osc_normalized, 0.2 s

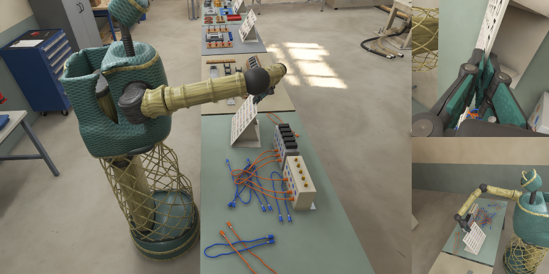R 710 143 261, -48 10 -87, 85 -18 -49, 3. Base. Camera 307 -1196 1141, 4 76 -65, 99 -10 -5

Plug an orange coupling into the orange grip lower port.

[-0.122, 0.031, -0.002, 0.006, 0.008, -0.001, 1.00, 0.000, 0.000, 0.000]
